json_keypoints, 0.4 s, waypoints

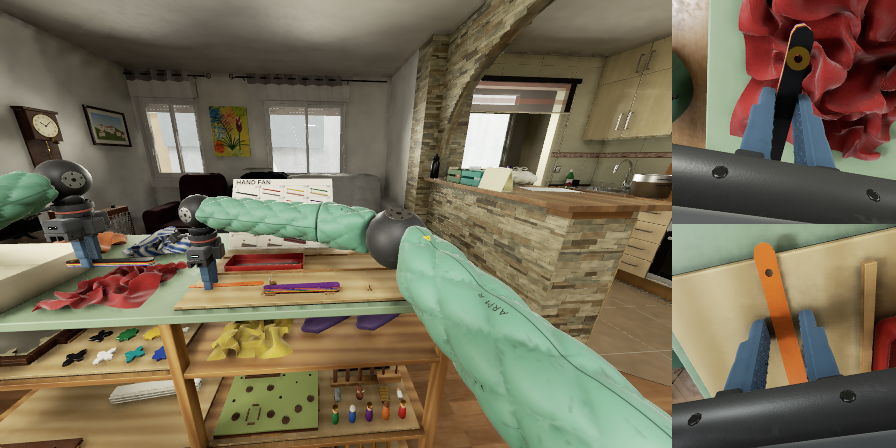R 668 451 24, 0 0 -100, 97 24 0, 26. L 592 719 109, 0 0 -100, 98 21 0, 16. Camera 153 22 372, 95 13 -29, 13 -99 1
{"right": {"points": [667.9, 451.4, 144.0, 645.5, 446.0, 24.1, 689.8, 456.8, 24.0]}, "left": {"points": [592.0, 718.7, 229.0, 609.2, 722.6, 108.9, 574.2, 715.0, 109.0]}}

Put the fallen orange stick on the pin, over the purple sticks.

{"right": {"points": [668.2, 451.3, 143.2, 648.5, 446.5, 23.3, 687.3, 456.0, 23.2]}, "left": {"points": [591.8, 718.7, 229.1, 606.8, 722.0, 109.1, 576.6, 715.5, 109.1]}}
